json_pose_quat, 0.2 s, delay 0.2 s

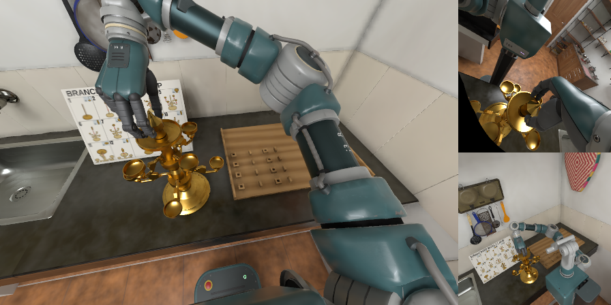R 407 99 336, -1 0 -100, -97 23 1, 42, tips 15 18 125, 24 75 125, 6 75 125, -10 40 66, -22 40 59. Base. Head -10 50. Camera 130 -14 543, 63 -11 -77, -18 -98 0
{"arm": {"position": [0.407, 0.099, 0.336], "rotation": [0.002, 0.619, -0.786, -0.004], "gripper": 0.042, "thumb": [0.015, 0.018, 0.125], "index": [0.024, 0.075, 0.125], "middle": [0.006, 0.075, 0.125], "ring": [-0.010, 0.040, 0.066], "little": [-0.022, 0.040, 0.059]}, "base": [0.000, 0.000, 0.000], "head": [-0.176, 0.873]}

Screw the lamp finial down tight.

{"arm": {"position": [0.408, 0.098, 0.336], "rotation": [0.003, 0.618, -0.786, -0.001], "gripper": 0.036, "thumb": [0.015, 0.023, 0.125], "index": [0.024, 0.071, 0.125], "middle": [0.006, 0.071, 0.125]}}
